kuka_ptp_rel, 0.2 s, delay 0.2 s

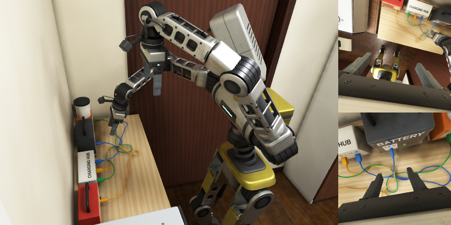R joints 91 61 -102 99 75 -65 43, 517 -320 971, 34 -1 -94, -2 -100 0, 60. L joints 148 -6 -121 46 154 -110 47, 403 -13 1368, 0 0 -100, 0 -100 0, 110. Torso joints 465. Base. Camera 598 716 1777, -27 -77 -57, -95 30 5

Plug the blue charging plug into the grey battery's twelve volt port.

END
